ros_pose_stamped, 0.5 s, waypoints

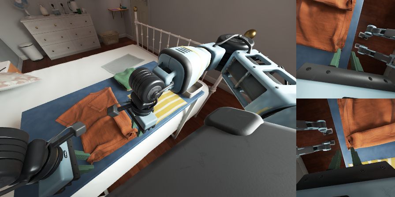R 364 -89 868, -2 23 -97, 100 8 0, 30. L 350 96 868, 2 -22 -98, -100 -9 0, 30. Base. Head -31 49. Camera 203 -41 1236, 56 -34 -75, -52 -85 0
right_pose: {position: {x: 0.3644, y: -0.0891, z: 0.8679}, orientation: {x: -0.673, y: -0.730, z: -0.078, w: 0.083}}
right_gripper: {position: 0.0299}
left_pose: {position: {x: 0.3501, y: 0.0957, z: 0.8683}, orientation: {x: 0.735, y: -0.670, z: 0.081, w: 0.073}}
left_gripper: {position: 0.0300}
base: {forward: 0.0000, left: 0.0000, turn_left: 0.000}
head: {pan: -0.549, tilt: 0.850}

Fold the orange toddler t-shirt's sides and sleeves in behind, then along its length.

right_pose: {position: {x: 0.3742, y: -0.0889, z: 0.8891}, orientation: {x: -0.674, y: -0.730, z: -0.078, w: 0.083}}
left_pose: {position: {x: 0.3590, y: 0.0970, z: 0.8889}, orientation: {x: 0.735, y: -0.669, z: 0.081, w: 0.077}}
head: {pan: -0.547, tilt: 0.849}
